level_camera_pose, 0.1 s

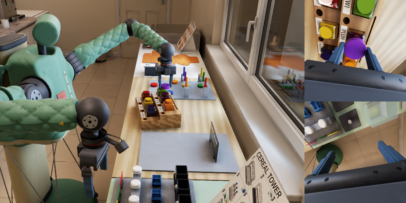R -147 570 684, 0 100 0, -17 0 -99, 110. L 88 668 1638, 0 100 0, 99 0 16, 52. Base. Camera 860, 1 43 90, 100 -2 0
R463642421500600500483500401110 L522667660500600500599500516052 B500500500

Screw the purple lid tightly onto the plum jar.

L522673659500600500599500516042
